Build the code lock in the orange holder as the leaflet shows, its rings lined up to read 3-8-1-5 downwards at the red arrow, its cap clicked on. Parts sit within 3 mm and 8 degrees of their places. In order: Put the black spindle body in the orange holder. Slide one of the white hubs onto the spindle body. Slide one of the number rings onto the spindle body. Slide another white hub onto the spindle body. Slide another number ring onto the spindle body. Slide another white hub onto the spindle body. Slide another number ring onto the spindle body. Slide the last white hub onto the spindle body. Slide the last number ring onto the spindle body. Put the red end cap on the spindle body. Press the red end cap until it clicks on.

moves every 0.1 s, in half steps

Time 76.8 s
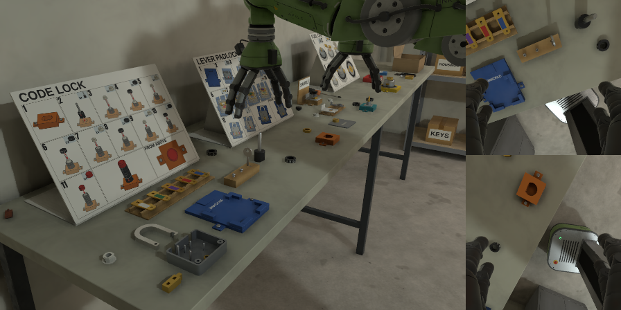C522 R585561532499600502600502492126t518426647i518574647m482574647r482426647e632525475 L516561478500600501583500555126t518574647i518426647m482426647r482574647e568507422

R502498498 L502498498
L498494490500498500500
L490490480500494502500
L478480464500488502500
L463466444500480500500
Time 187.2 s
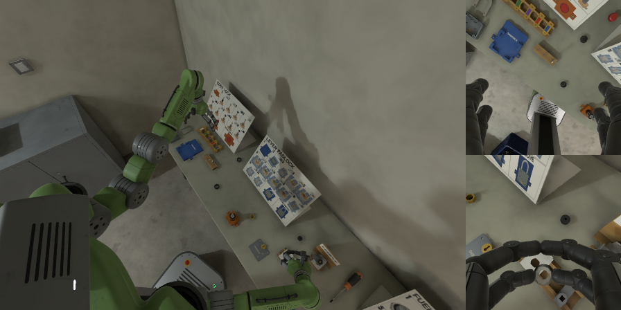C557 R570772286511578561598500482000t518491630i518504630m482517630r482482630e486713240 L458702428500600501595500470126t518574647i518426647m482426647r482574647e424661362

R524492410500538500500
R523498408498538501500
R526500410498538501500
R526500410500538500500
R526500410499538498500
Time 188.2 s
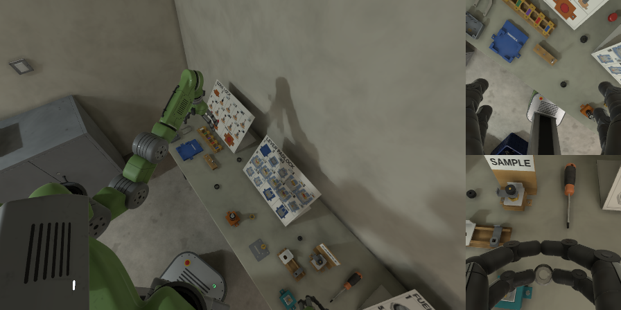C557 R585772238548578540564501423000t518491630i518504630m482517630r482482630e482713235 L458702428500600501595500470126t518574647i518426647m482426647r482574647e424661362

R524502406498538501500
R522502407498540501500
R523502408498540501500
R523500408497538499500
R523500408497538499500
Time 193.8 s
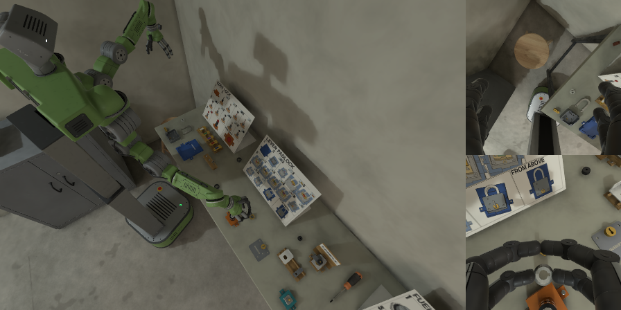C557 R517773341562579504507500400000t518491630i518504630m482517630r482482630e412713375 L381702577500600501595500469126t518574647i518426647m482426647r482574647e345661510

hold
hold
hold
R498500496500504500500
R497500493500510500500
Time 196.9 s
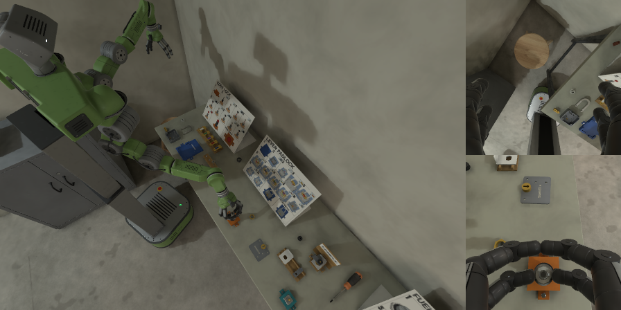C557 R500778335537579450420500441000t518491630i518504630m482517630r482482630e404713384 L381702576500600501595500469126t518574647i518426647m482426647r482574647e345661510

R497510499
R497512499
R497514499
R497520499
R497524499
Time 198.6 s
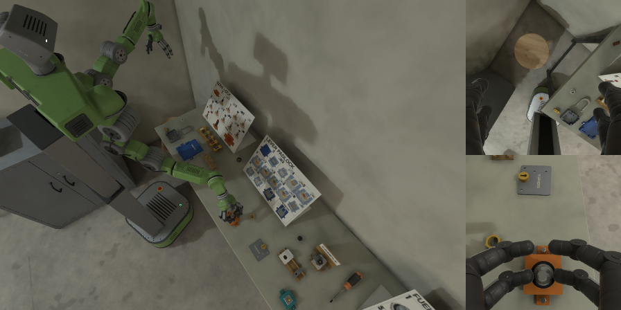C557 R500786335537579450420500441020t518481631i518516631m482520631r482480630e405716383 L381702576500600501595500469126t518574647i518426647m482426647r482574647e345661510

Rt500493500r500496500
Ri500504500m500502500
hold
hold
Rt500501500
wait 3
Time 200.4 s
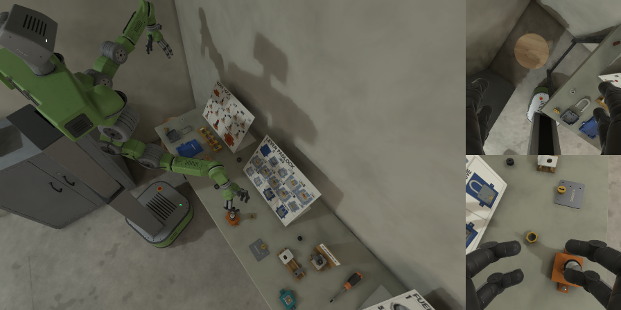C557 R509772348548578460437499423046t518469631i518531631m482531631r482469631e403712385 L381702576500600501595500469126t518574647i518426647m482426647r482574647e345661510

R535508581502462499500
R526510584502462499500
R519510587501462497500
R512512588501460497500
R508514588502460499500
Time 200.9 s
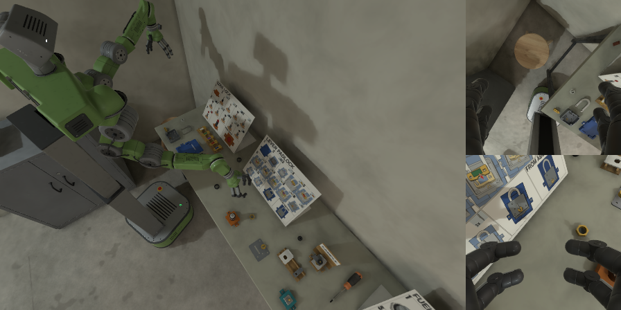C557 R516774370558578477464500407046t518469631i518531631m482531631r482469631e403713386 L381702576500600501595500469126t518574647i518426647m482426647r482574647e345661510

R503514587500462500500
R501510586502462499500
R499508587502462499500
R499504587502460499500
R496500586502460499500
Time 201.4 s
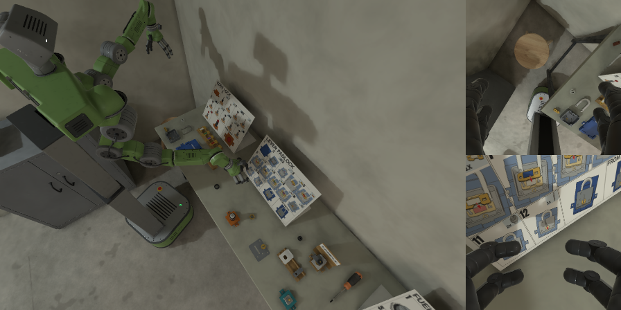C557 R517777394563578499499499400046t518469631i518531631m482531631r482469631e402714388 L381702576500600501595500469126t518574647i518426647m482426647r482574647e345661510

R496494584502462499500
R494492585502462499500
R491488584502462499500
R488488583503460501500
R488494583503460501500
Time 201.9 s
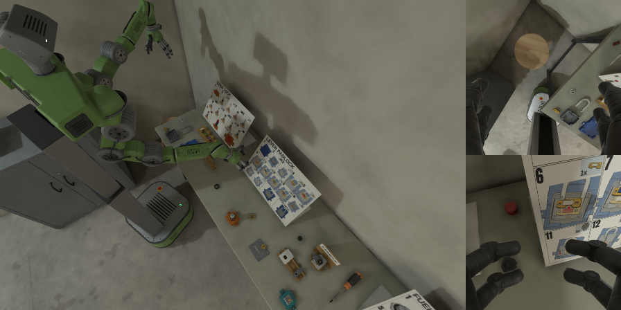C557 R515775418559578521533500406046t518469631i518531631m482531631r482469631e403714389 L381702576500600501595500469126t518574647i518426647m482426647r482574647e345661510

R489504578502462499500
R489520569502464499500
R491536558500464500500
R491552542502464499500
R492564529503464501500
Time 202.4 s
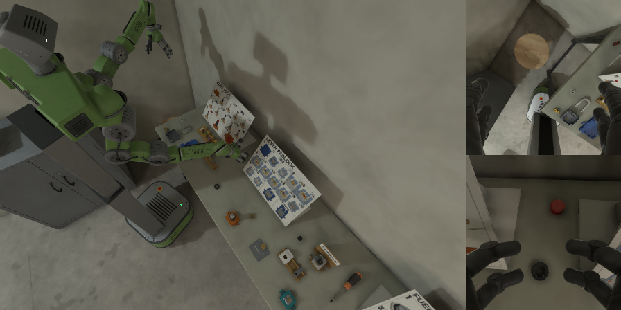C557 R512784437548578541565500424046t518469631i518531631m482531631r482469631e408716392 L381702577500600501595500469126t518574647i518426647m482426647r482574647e345661510

R493568516503468501500
R496562506502472499500
R496546502500484500500
R497526499500494500500
R497510497
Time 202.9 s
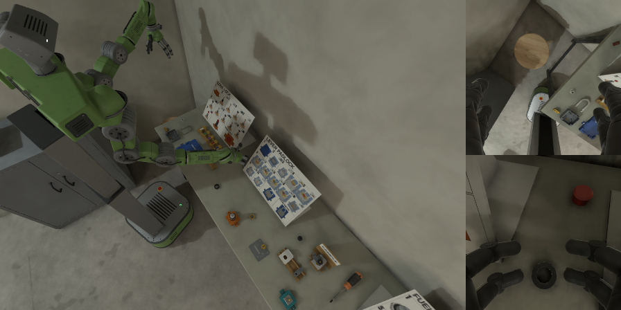C557 R511797439540578549577500436046t518469631i518531631m482531631r482469631e415720393 L381702576500600501595500469126t518574647i518426647m482426647r482574647e345661510

hold
hold
hold
R498506501t500501500i500497500m500497500r500503500
R498514501t500503500i500495500m500495500r500505500
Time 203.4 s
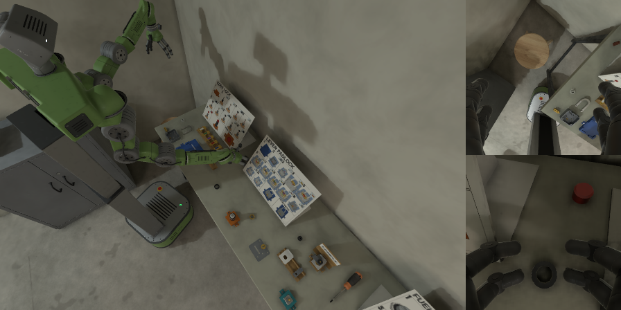C557 R511798439540578549577500436044t518470631i518530631m482529631r482470631e416721393 L381702576500600501595500469126t518574647i518426647m482426647r482574647e345661510

R498514501i500495500m500495500r500505500
R497512499t500506500i500495500m500495500r500505500
R497508499i500495500m500495500r500505500
R497504499i500495500m500495500r500505500
Rt500502500i500495500m500495500r500505500
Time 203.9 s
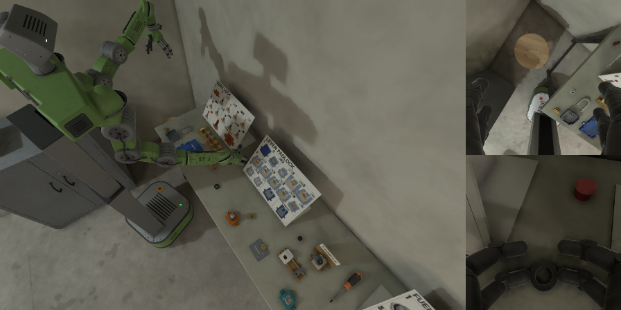C557 R511800439540577549577500436030t518476631i518522631m482523630r482477630e416721393 L380702576500600501595500469126t518574647i518426647m482426647r482574647e345661510

R497504499t500503500i500495500m500498500r500502500
Rt500503500i500495500m500501500r500499500
Rt500504500i500495500
Rt500504500i500495500
Rt500504500i500495500
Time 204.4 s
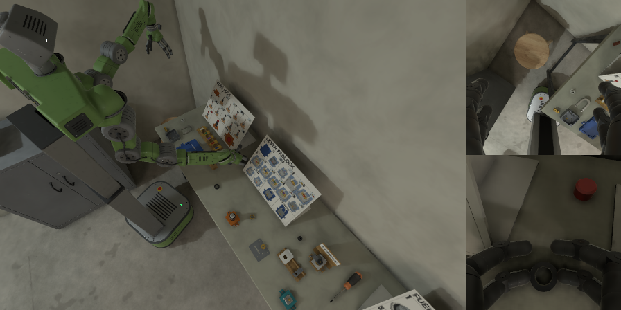C557 R511800440540578549577500436017t518482631i518515631m482523630r482477630e417721393 L380702576500600501595500469126t518574647i518426647m482426647r482574647e345661510

Rt500503500i500495500
Rt500503500i500495500
Rt500503500i500495500
Rt500503500i500495500
Rt500503500i500495500
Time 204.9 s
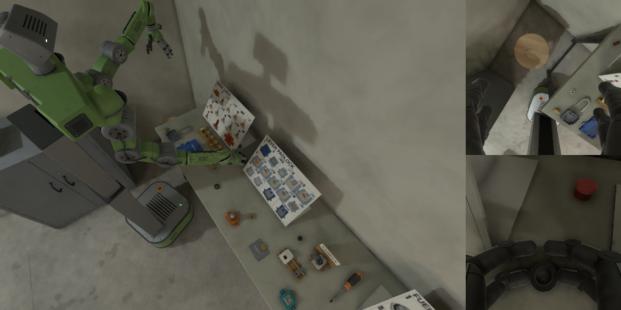C557 R511800439540578549577500436005t518486631i518508631m482523630r482477630e417721393 L380702576500600501595500469126t518574647i518426647m482426647r482574647e345661510

Rt500503500i500496500
Rt500503500
Rt500503500
Rt500503500
Rt500503500
Rt500503500
Rt500504499
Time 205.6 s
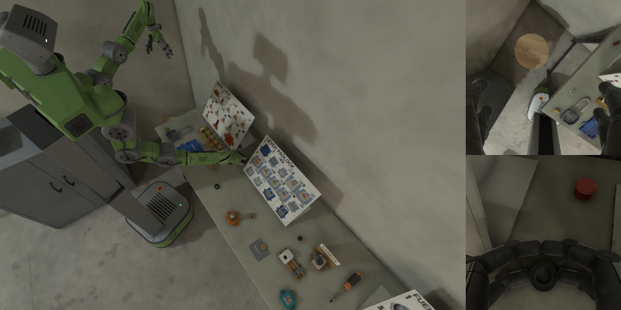C557 R511800439540578549577500436000t518492632i518505631m482523630r482477630e417721393 L380702576500600501595500469126t518574647i518426647m482426647r482574647e345661510

Rt500504499
Rt500499499i500498499m500500501r500500501
Rt500500498i500495497m500497500r500503500
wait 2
R497498499
R497488497
R498464496500504500500r500502499
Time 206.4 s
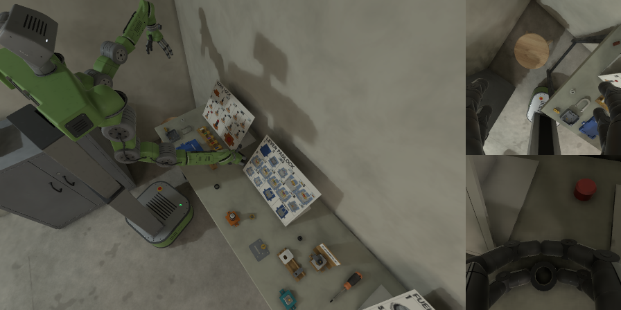C557 R511799439540578548577500436000t518491631i518504630m482522630r482478630e416721393 L381702576500600501595500469126t518574647i518426647m482426647r482574647e345661510

R500438494500508500500m500498499
R497420482500512500500
R497410467500516500500
R498420449500516500500
R501438433500514500500
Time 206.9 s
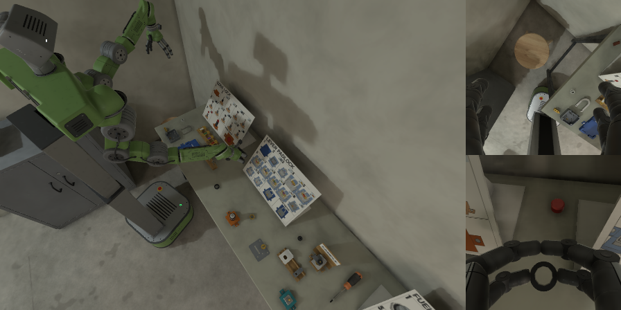C557 R511778431546578543568500427000t518491631i518504630m482522630r482478630e408716390 L380702576500600501595500469126t518574647i518426647m482426647r482574647e345661510

R500458416500516500500
R499472403500516500500
R500488394500516500500
R498498390500518500500i500498498
R498502389500518500500t500501499
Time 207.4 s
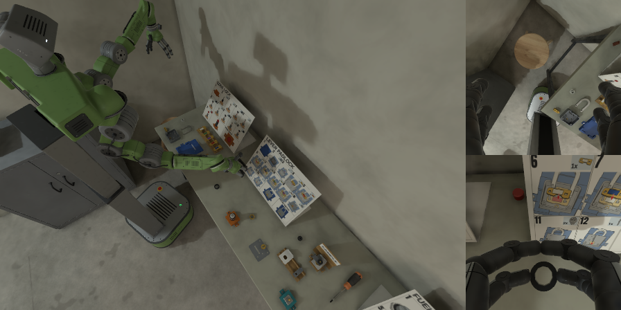C557 R511774404552577536556500417000t518491630i518504630m482522630r482478630e402714386 L381702576500600501595500469126t518574647i518426647m482426647r482574647e345661510

R496504389498518501500
R494506390498518501500
R493504388498520501500
R489498390500520500500
R486494391500518500500
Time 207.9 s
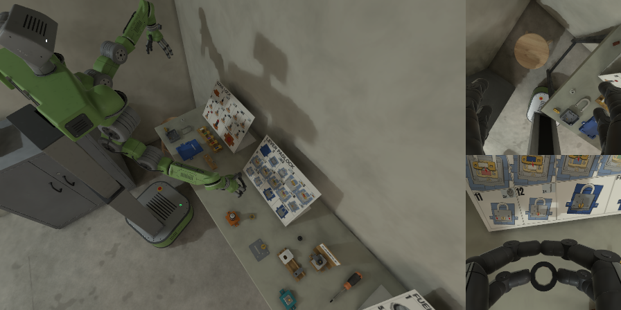C557 R510774375557577527542501409000t518491630i518504630m482522630r482478630e402714383 L381702576500600501595500469126t518574647i518426647m482426647r482574647e345661510

R479490392498518501500
R476486393498518501500
R475484396498518501500
R474486400498518501500
R478494416498516501500
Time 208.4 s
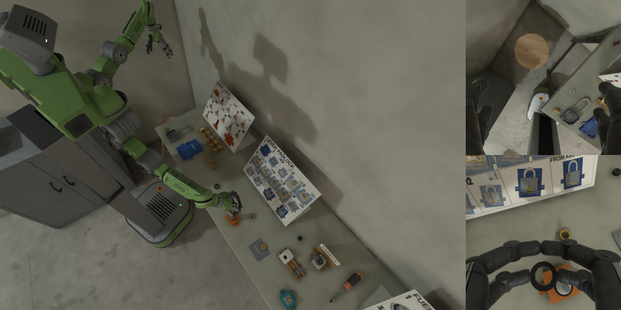C557 R504771347561578517527501404000t518491630i518504630m482522630r482478630e402713379 L381702576500600501595500469126t518574647i518426647m482426647r482574647e345661510

R483506438499512498500
R489524463500508500500
R494534481498506501500
R497538493
R497538499
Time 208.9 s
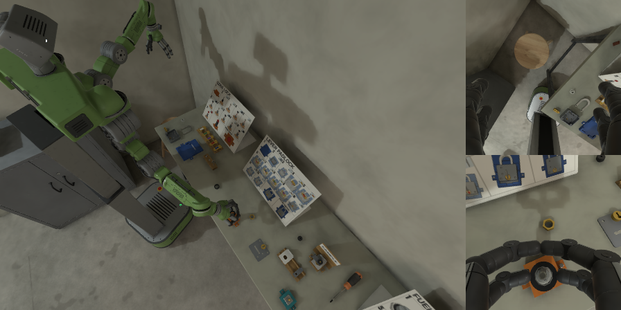C557 R503777340562578514522500402000t518491630i518504630m482522630r482478630e403715377 L381702576500600501595500469126t518574647i518426647m482426647r482574647e345661510

R498530501
R497516499
R497506499
hold
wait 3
R497500499
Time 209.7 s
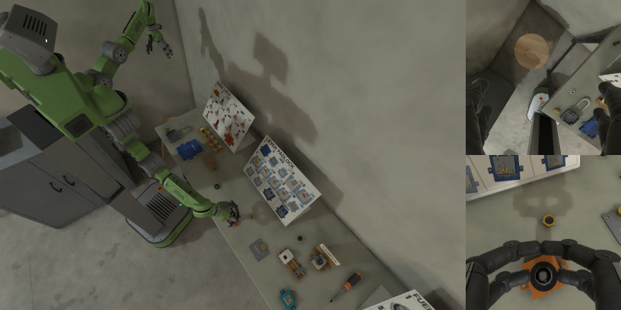C557 R502782340562578513521500402000t518491630i518504630m482522630r482478630e404716377 L381702576500600501595500469126t518574647i518426647m482426647r482574647e345661510

R497502499
R498504501
hold
hold
R497500499
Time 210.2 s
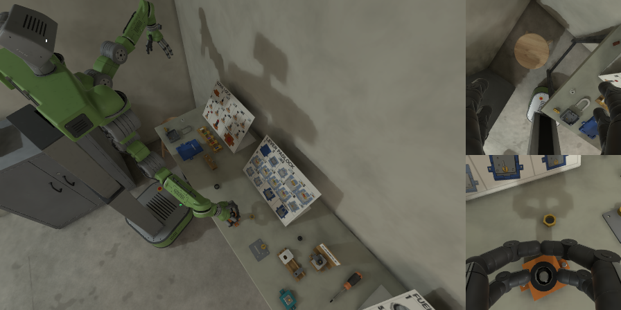C557 R502783340562578513521500402000t518491630i518504630m482522630r482478630e404717377 L381702576500600501595500469126t518574647i518426647m482426647r482574647e345661510

R497500497
R497500497
R499504498
R500508500
R498508501
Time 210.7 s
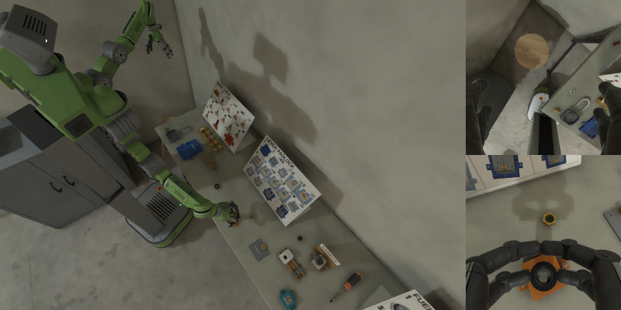C557 R502784340562578513522500402000t518491630i518504630m482522630r482478630e404717376 L381702576500600501595500469126t518574647i518426647m482426647r482574647e345661510

R497508499
hold
hold
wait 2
Rt500498500i500502500m500499500r500501500
Rt500489501i500514501m500503500r500497500
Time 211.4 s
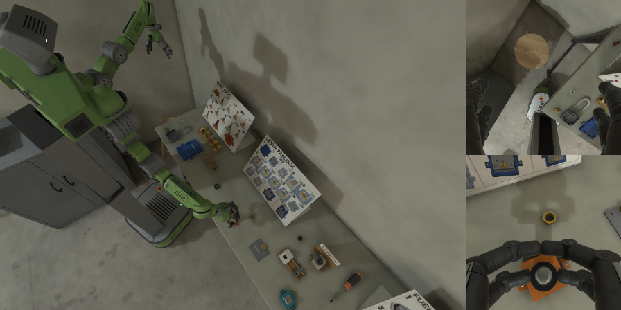C557 R502785340562578513521500402000t518491630i518505630m482522630r482478630e404717376 L381702576500600501595500469126t518574647i518426647m482426647r482574647e345661510

Rt500482502i500522501m500506500r500494500
Rt500484500i500521500m500506500
Ri500513500
hold
Rt500499500
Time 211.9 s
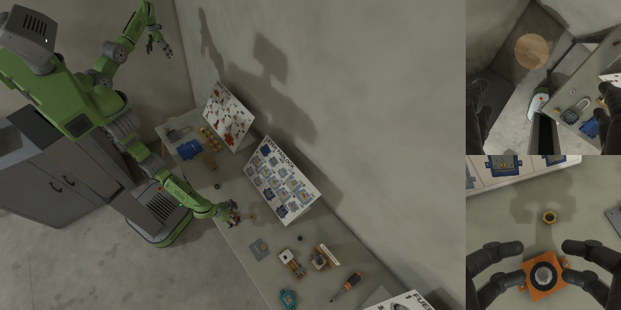C557 R502785340562578513521500402040t518472631i518528630m482529630r482472630e404717376 L381702576500600501595500469126t518574647i518426647m482426647r482574647e345661510

hold
hold
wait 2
R497488499t500502500i500499500m500499500
R497476499t500504499i500496499m500496499r500504499
R499460498t500502499i500498500m500498500r500502500
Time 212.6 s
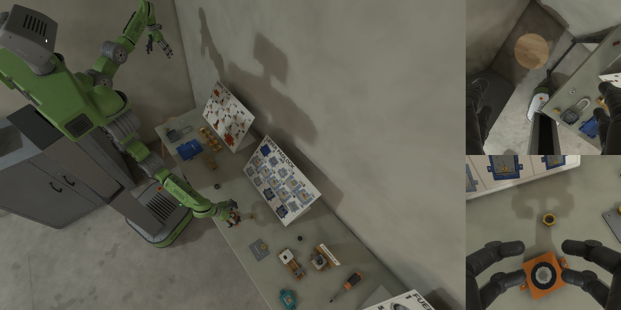C557 R502782340562578513521500402036t518474630i518526630m482527630r482473630e404717377 L381702576500600501595500469126t518574647i518426647m482426647r482574647e345661510

R501448502t500502499i500497499m500497499r500503499
R504452509500494500500t500504499i500494498m500494498r500506498
R509466522501486502500t500499500i500499500m500499500r500501500
R523478545501478502500t500498501i500502501m500502501r500498501
R538486567501472502500r500497502
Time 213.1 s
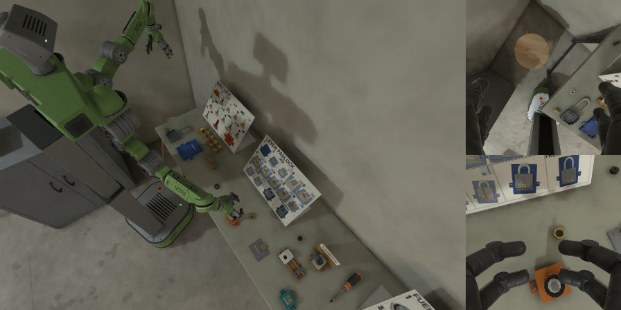C557 R506773347559578520533500405034t518474630i518524630m482525630r482475630e405713377 L380702576500600501595500469126t518574647i518426647m482426647r482574647e345661510

R545496583500466504500m500502501
R544502592500464504500
R531502602499464503500
R515502606499466503500
R499498608499466503500
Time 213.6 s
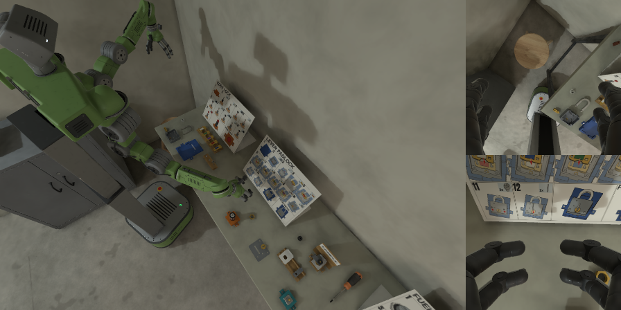C557 R514773374547581536561500420036t518474631i518526630m482526631r482474631e413712378 L381702576500600501595501469126t518574647i518426647m482426647r482574647e345661510

R486496609499466503500
R479494608500468500500
R475496608500468500500
R470494607501470502500
R465496605501472502500
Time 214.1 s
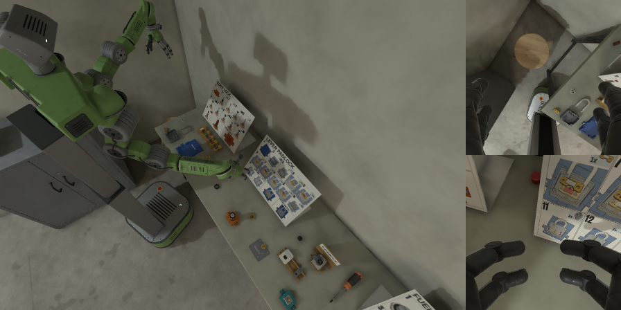C557 R508772404534582546581500441036t518474631i518526630m482526631r482474631e411712384 L381702576500600501595500469126t518574647i518426647m482426647r482574647e345661510

R463496604501472502500
R463492604500472500500
R459492605500474500500
R458492604501476502500
R455494601501476502500
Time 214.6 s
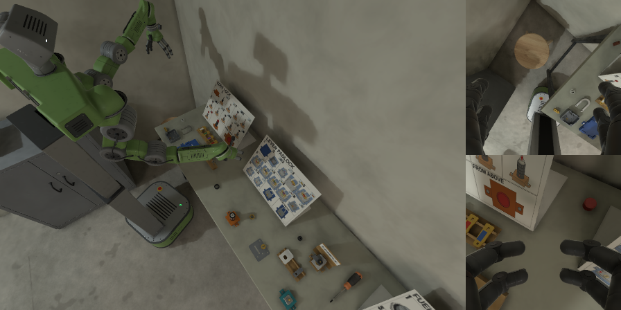C557 R497771432521583551592500462036t518474631i518526630m482526631r482474631e408711389 L381702576500600501595500469126t518574647i518426647m482426647r482574647e345661510

R452494600503478501500
R450496598502478499500
R445498598502480499500
R439500594504482500500
R436500591504482500500
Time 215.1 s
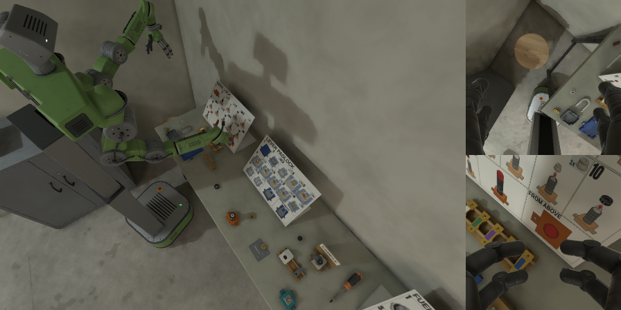C557 R482771459512583555598500479036t518474631i518526630m482526631r482474631e405711393 L381702576500600501595500469126t518574647i518426647m482426647r482574647e345661510

R432504586504482500500
R426508582504484500500
R421512576504486500500
R417512573504488500500
R413516566504488500500
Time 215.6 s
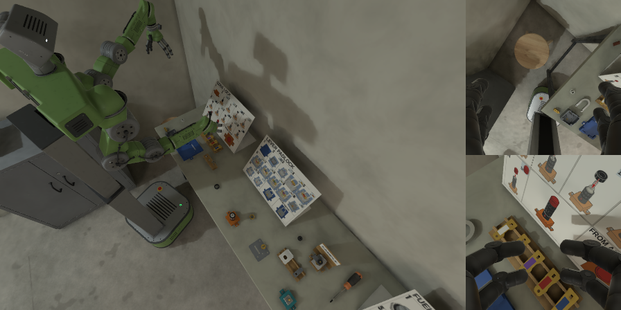C557 R464773479505581558600500492036t518474631i518526630m482526631r482474631e400712395 L381702577500600501595500469126t518574647i518426647m482426647r482574647e345661510

R408520561506488500500
R405522554506490500500
R403524548507492501500
R401526543507494501500
R398530535505494502500
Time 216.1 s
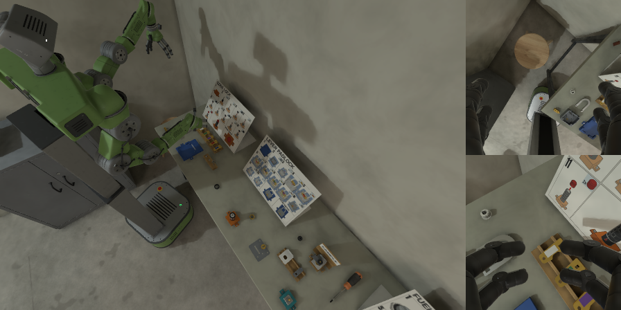C557 R436780495500579562600500500036t518474631i518526630m482526631r482474631e395715393 L380702577500600501595500469126t518574647i518426647m482426647r482574647e345661510

R403528527504494500500
R413526520506496500500
R436520513
R459512506
R479506502
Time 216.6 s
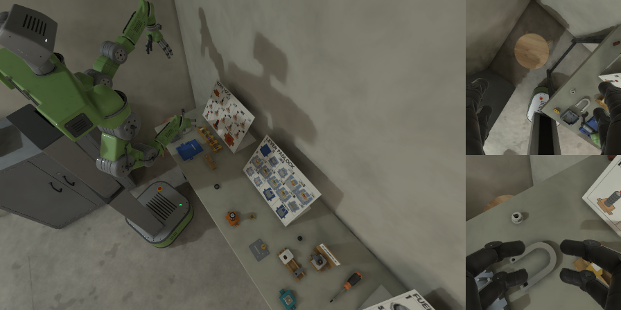C557 R418786499499577564600499503036t518474631i518526630m482526631r482474631e392717390 L380702577500600501595500469126t518574647i518426647m482426647r482574647e345661510

hold
hold
hold
R497498503500504500500
R494500511498510501500
R490500523494518500500
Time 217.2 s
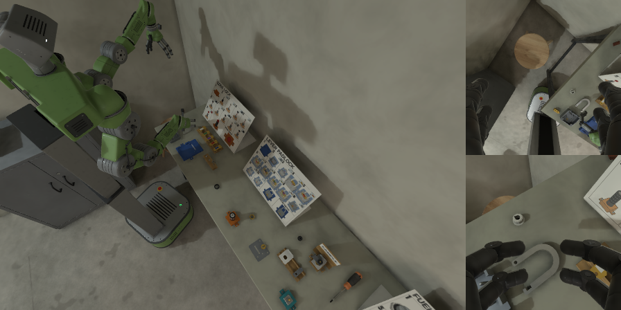C557 R418786500500577564600500501036t518474631i518526630m482526631r482474631e392717391 L380702577500600501595500469126t518574647i518426647m482426647r482574647e345661510

R486500534490526502500
R481498543488534503500
R478500548487536501500
R478502548488536503500
R480504545489538505500
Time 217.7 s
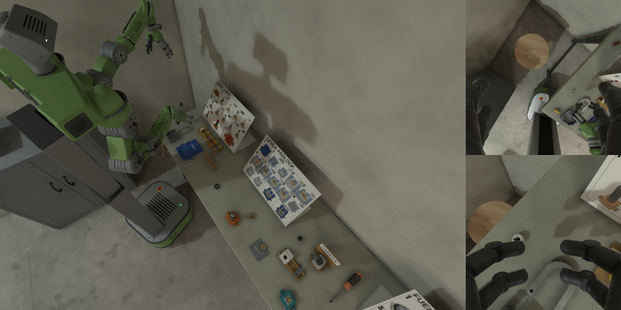C557 R413787512516584553596500471036t518474631i518526630m482526631r482474631e393714405 L380702577500600501595500469126t518574647i518426647m482426647r482574647e345661510

R481506544489538505500
R481508544487538505500
R480516541488536507500
R483522537490536506500
R488530524492532507500
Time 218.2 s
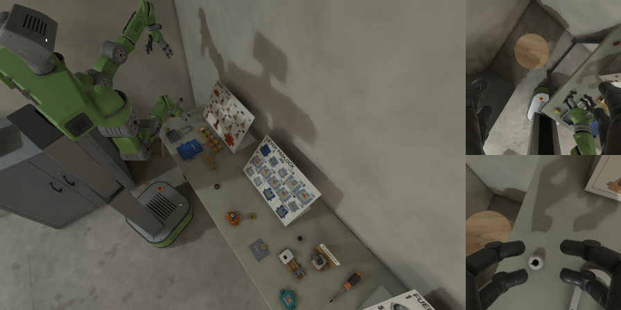C557 R409791522526589537582500443036t518474631i518526630m482526631r482474631e391710428 L380702577500600501595500469126t518574647i518426647m482426647r482574647e345661510

R495532513494526507500
R498528501497514503500
R499518498
R500510494
R500502496
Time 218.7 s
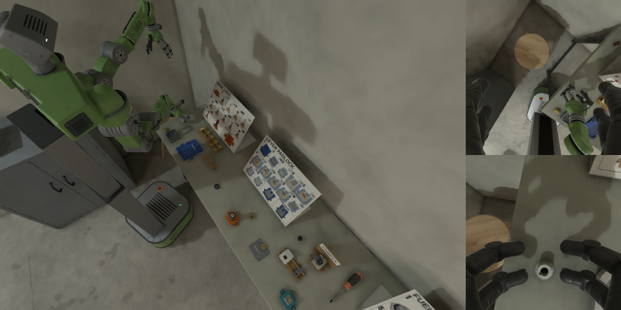C557 R408798525528591529572500431036t518474631i518526630m482526631r482474631e390709436 L380702577500600501595500469126t518574647i518426647m482426647r482574647e345661510

hold
hold
hold
hold
hold
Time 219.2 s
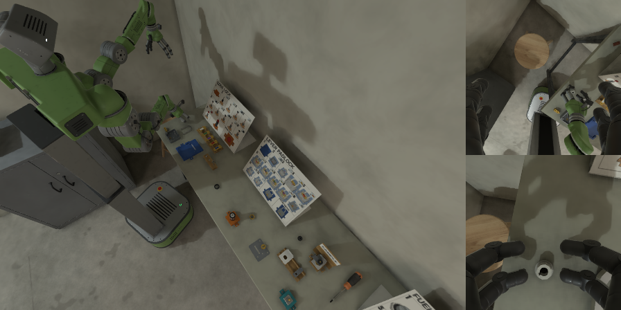C557 R408799525528591530572500431036t518474631i518526630m482526631r482474631e390709436 L380702577500600501595500469126t518574647i518426647m482426647r482574647e345661510

hold
hold
R502504495t500506500i500495500m500495500r500505500
R503512497
R501514497t500505500i500495500m500495500r500505500
R499510498i500495500m500495500r500505500
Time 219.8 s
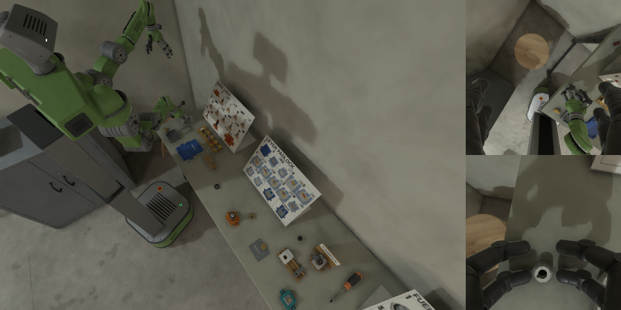C557 R408801525528591530572500431025t518480631i518521630m482521631r482479631e390710436 L380702577500600501595500469126t518574647i518426647m482426647r482574647e345661510

R499506498t500501500i500495500m500495500r500505500
Rt500502500i500495500m500495500r500505500
R500502496t500503500i500495500m500495500r500505500
Rt500504500i500495500m500500501r500502500
Rt500504500i500495500r500500499
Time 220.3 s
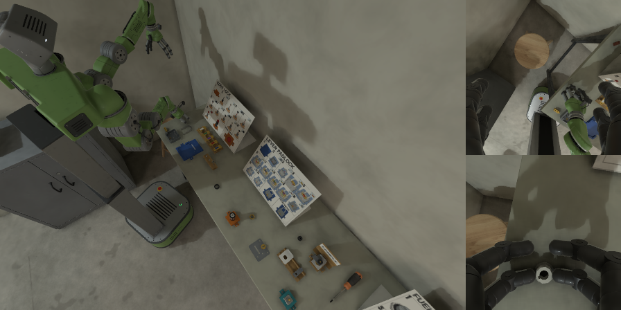C557 R408801525528591530572500431014t518484631i518513630m482518631r482483631e390710437 L380702577500600501595500469126t518574647i518426647m482426647r482574647e345661510

Rt500504500i500495500r500500499
Rt500504500i500495500
R500502496t500504500i500495500
Rt500504499i500495500r500500501
Rt500504499i500496500
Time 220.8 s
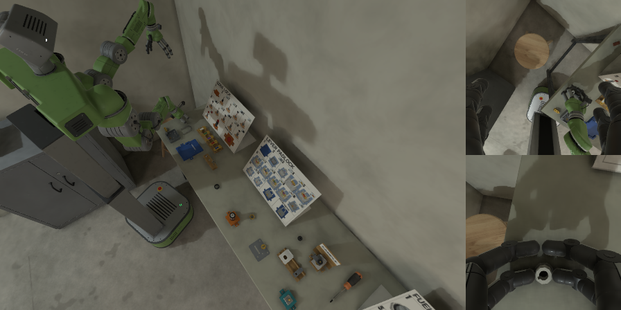C557 R408801525528591530572500431000t518490630i518506631m482517630r482482630e390710437 L380702577500600501595500469126t518574647i518426647m482426647r482574647e345661510

Rt500503500
Rt500503500
Rt500503500
Rt500504500
Rt500499500m500499500r500501500
Rt500500499i500496498m500497499r500503499
Rt500500498
Rt500502498i500495497m500495498r500505498
Ri500497498m500497499r500503499
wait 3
Rt500501499
R500498496
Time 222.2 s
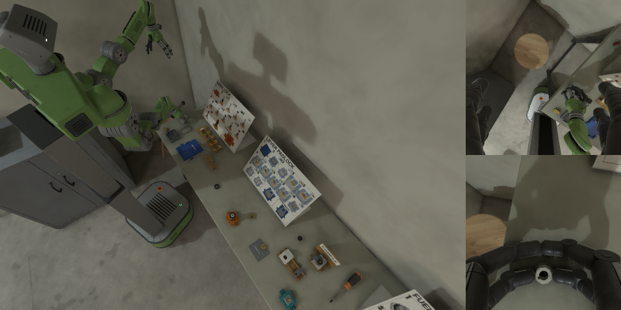C557 R408801525528591530572500431000t518492630i518504631m482517630r482483630e390710437 L380702577500600501595500469126t518574647i518426647m482426647r482574647e345661510

R500492496
R502476495e502506488
R504452494500496500500t500502499e504508477
R510432487500492500500
R522422476500490500500
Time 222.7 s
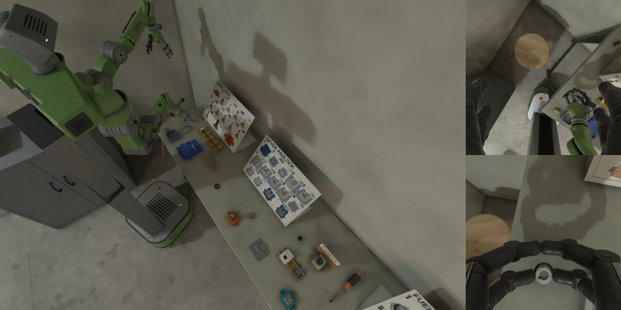C557 R409793524527591530574500433000t518491630i518504630m482517630r482483630e391711431 L380702577500600501595500469126t518574647i518426647m482426647r482574647e345661510

R538426461500488500500
R554436448498488501500
R569450435498488501500
R578464427500486500500
R580478422500486500500t500501500
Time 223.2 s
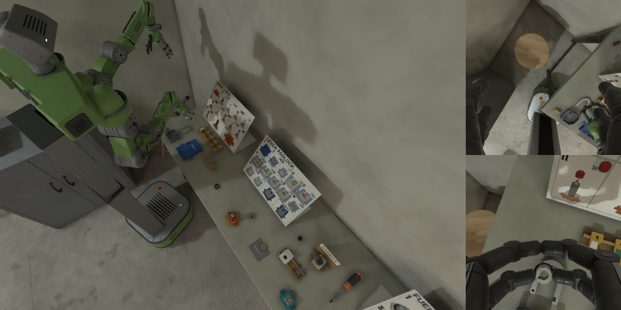C557 R422778512524591533581500441000t518491630i518504630m482517630r482483630e395710413 L380702577500600501595500469126t518574647i518426647m482426647r482574647e345661510

R583490418498486501500
R583496418497486499500t500501499
R581502419499486498500
R581506419500488500500
R581508417500488500500
